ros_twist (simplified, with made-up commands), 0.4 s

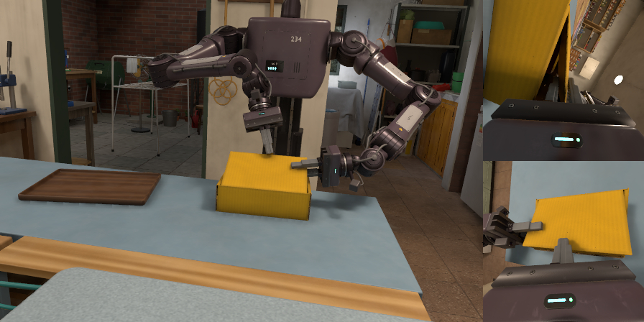R 443 4 949, 43 32 -85, 19 -95 -26, 0. L 474 85 909, 18 -97 -15, 34 -8 94, 17. Base. Camera 1494 118 1200, -95 -18 -26, -20 98 6

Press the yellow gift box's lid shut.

right_twist: {linear: {x: 0.002, y: -0.002, z: -0.003}, angular: {x: -0.01, y: 0.02, z: -0.01}}
right_gripper: {position: 0.000}
left_twist: {linear: {x: -0.010, y: 0.050, z: 0.012}, angular: {x: 0.00, y: 0.00, z: 0.00}}
left_gripper: {position: 0.017}
cmd_vel: {linear: {x: 0.000, y: 0.000}, angular: {z: 0.000}}
